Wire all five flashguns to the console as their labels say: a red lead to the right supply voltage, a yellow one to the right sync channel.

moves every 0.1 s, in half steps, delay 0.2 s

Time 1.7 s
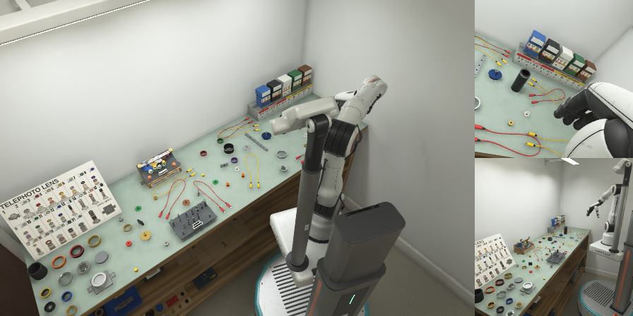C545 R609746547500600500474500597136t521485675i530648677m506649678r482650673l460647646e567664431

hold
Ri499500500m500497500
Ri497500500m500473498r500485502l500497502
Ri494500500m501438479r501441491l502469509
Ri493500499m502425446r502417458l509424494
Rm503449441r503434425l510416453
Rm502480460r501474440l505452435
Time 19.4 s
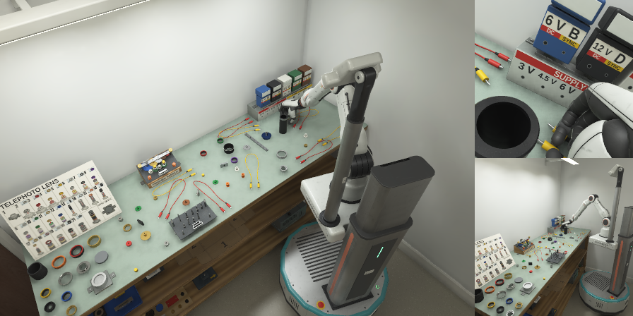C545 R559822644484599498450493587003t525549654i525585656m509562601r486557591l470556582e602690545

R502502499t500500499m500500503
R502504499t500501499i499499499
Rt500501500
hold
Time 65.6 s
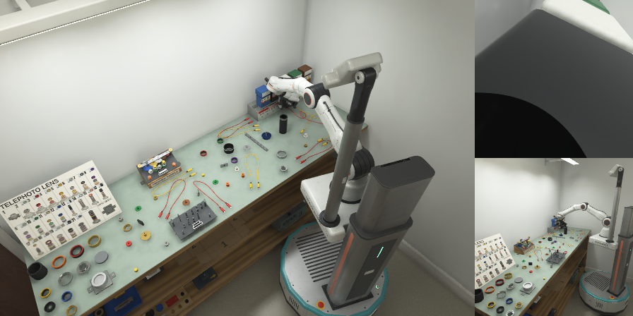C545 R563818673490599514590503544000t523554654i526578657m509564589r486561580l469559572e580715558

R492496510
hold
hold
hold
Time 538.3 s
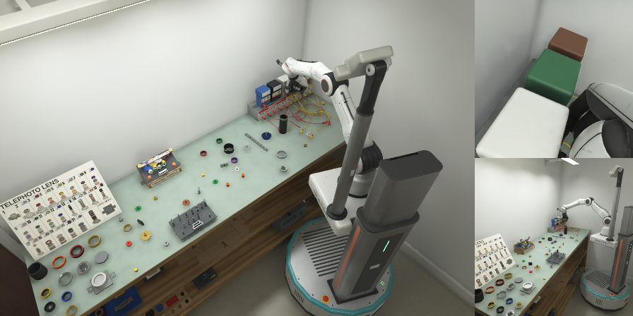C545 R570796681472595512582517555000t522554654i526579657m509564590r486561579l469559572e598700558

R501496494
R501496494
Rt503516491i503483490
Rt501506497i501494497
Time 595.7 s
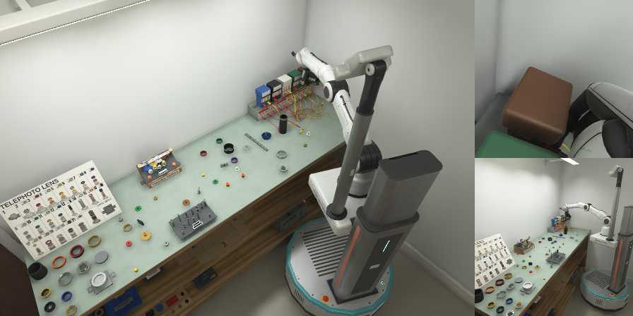C545 R599795700479597510587514548000t524554654i526579657m509564589r486561580l468560573e606721572

R497496502504500502500r499500499
R495496503504502502500
R494496506504502502500
R493496507504500502500
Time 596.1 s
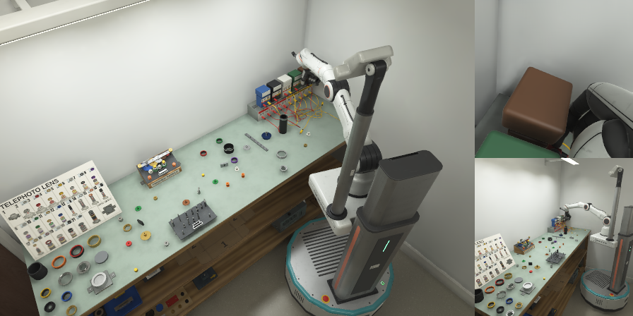C545 R599796700478597512587514547000t524554654i526579657m509564589r485561580l469560573e607718571

R493494507
R491494508
Rt505521488i505478486
hold
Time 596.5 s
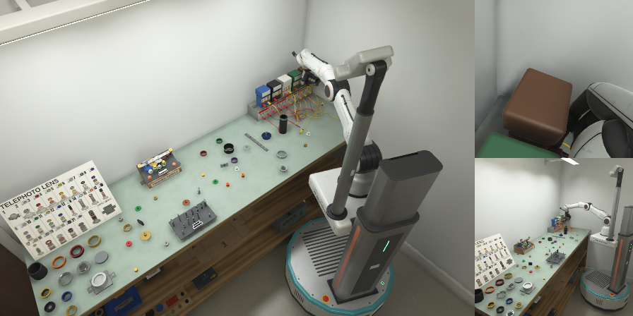C545 R599796701477596514587514547000t522554654i526579657m509564589r485561580l469560572e607718571

hold
hold
hold
hold
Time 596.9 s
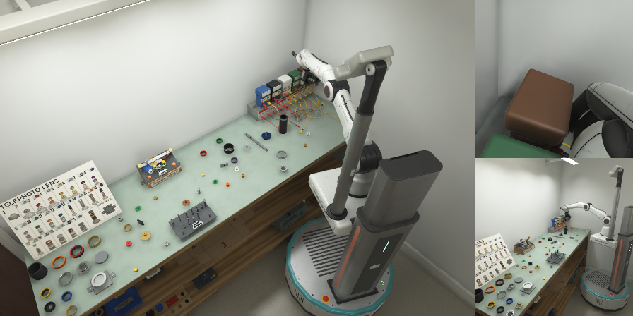C545 R598796701477596514587514547000t522555654i526579657m509564589r485561580l469560572e607719571

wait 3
R495492503
R493492504
R492492505
hold
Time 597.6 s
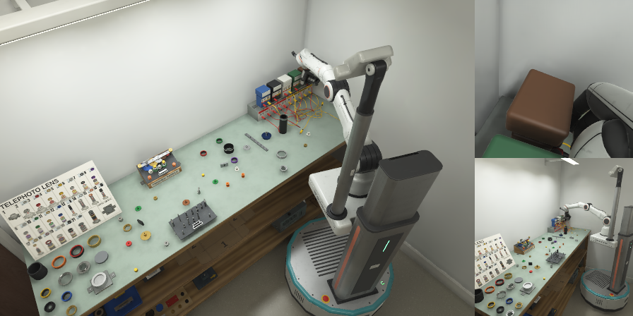C545 R598796702477596514587514547000t522554654i526579657m509564589r485561580l469560572e606719572

R490492507
hold
R492492505
hold
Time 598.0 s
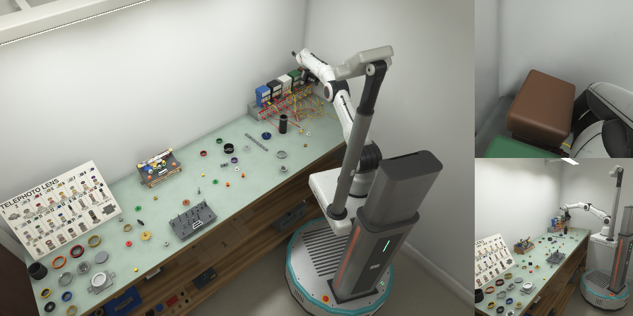C545 R598796702477596514587514547000t521555654i526579657m509564589r485561580l469560572e606720572

hold
R492490505
R492488505
hold
R490488507
hold
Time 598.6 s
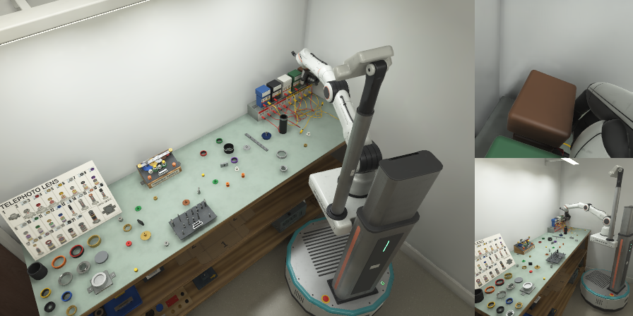C545 R598796702477596514587514547000t521555654i526579657m509564589r485561580l469560572e606721572

R488488508
hold
hold
hold
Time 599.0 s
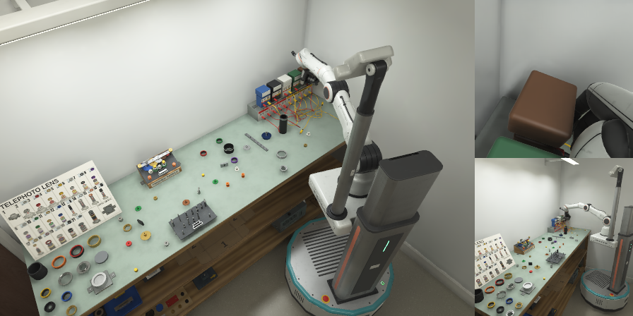C545 R598796702477596514587514547000t520555654i526579657m509564589r485561580l469560572e606722572

R497488499
R500488493
R500490493
Rt505516492i503483490
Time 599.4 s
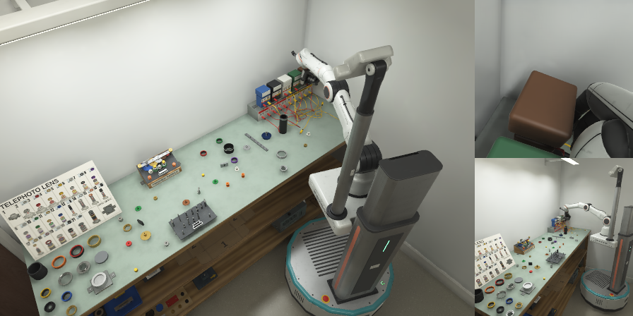C545 R598796702477596514587514548000t520555654i526579657m509564589r485561580l469560572e606719572

Rt501505497i501494497
R496490498t498499500i499500500l500500501
Rt499498500i498501500l500500501
R499492496t499497500i499501499l501500500
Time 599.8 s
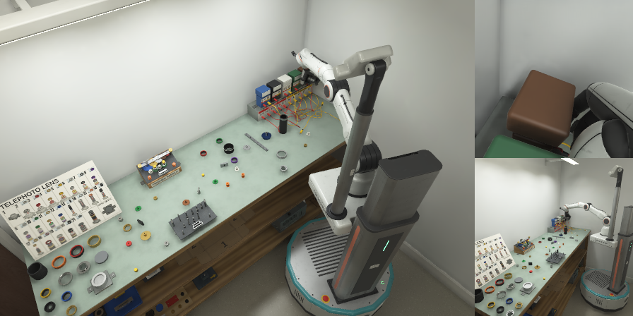C545 R598795702477596514587514548000t520555654i526581659m509564589r485561580l468560573e606719571

R508480487t500496500i500501499l501500500
R517464479t500498500i500500498
R521448462500508500500i500500498m500500501r500500501
R519444445497516499500t502498500i499502499m500499507r500498506l500499502
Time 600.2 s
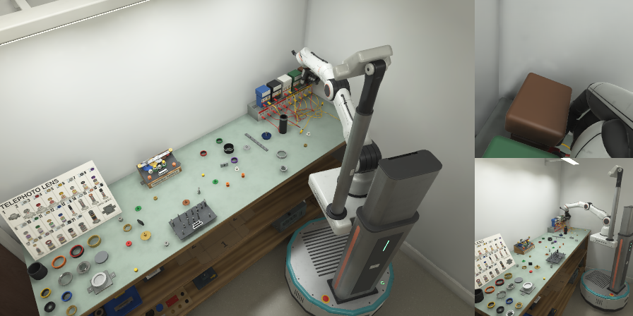C545 R599791700477596514587514548000t520552654i526583657m509564589r485561580l468560573e607714569

R499446419497520499500t503495501i499504500m500499508r500498505l501496505
R482456397494524499500m499500509r500498509l501497508
R470462386496528498500t502497500m499502505
R465468384498530494500m500500503r500499507l501501504
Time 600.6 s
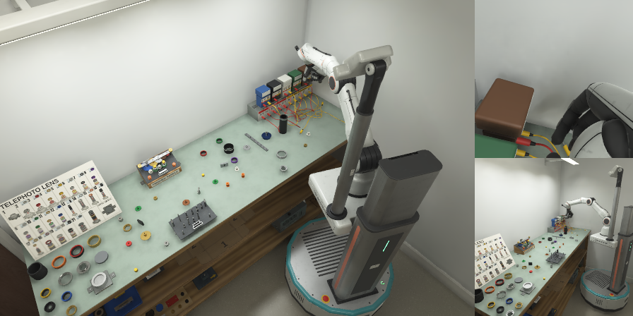C545 R599780683479596517593515534005t523547655i525586657m509563598r485558587l469556578e607696557

R462472384500530493500t501500500m500500503r500500503l501500502
R462472384503528493500m500500503r500500502l501500502
R462474384507528493500m500500503
R461474382509528492500l501499502
